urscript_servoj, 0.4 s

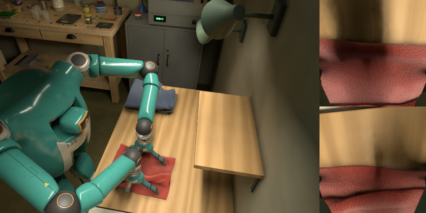R joints 77 31 -82 93 75 -77 -110, 408 -27 798, 0 -1 -100, -99 -16 0, 126, tips 0 -102 125, 12 102 129, -12 104 127. L joints 78 50 -89 109 -103 69 81, 383 132 802, -2 -1 -100, 100 7 -2, 126, tips 0 104 125, 12 -101 129, -12 -102 128. Torso joints 486. Base. Camera 682 -506 1783, -25 71 -66, 93 35 3
servoj([1.3509, 0.5392, -1.4391, 1.6263, 1.3027, -1.3484, -1.9127]) # right
rq_move(0) # right
set_thumb([0.000, -0.102, 0.125]) # right
set_index([0.012, 0.102, 0.129]) # right
set_middle([-0.012, 0.104, 0.127]) # right
servoj([1.3551, 0.8746, -1.5519, 1.8973, -1.8027, 1.2053, 1.4174]) # left
rq_move(0) # left
set_thumb([0.000, 0.104, 0.125]) # left
set_index([0.012, -0.101, 0.129]) # left
set_middle([-0.012, -0.102, 0.128]) # left
set_torso([0.486])
set_base([0.000, 0.000, 0.0000])

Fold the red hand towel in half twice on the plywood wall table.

servoj([1.3481, 0.5319, -1.4460, 1.6158, 1.2997, -1.3479, -1.9146]) # right
set_thumb([0.000, -0.101, 0.126]) # right
set_middle([-0.012, 0.100, 0.130]) # right
servoj([1.3473, 0.9031, -1.5546, 1.9152, -1.8185, 1.2011, 1.4263]) # left
set_thumb([0.000, 0.102, 0.126]) # left
set_index([0.012, -0.104, 0.126]) # left
set_middle([-0.012, -0.102, 0.129]) # left
set_torso([0.485])
set_base([0.000, 0.000, 0.0003])
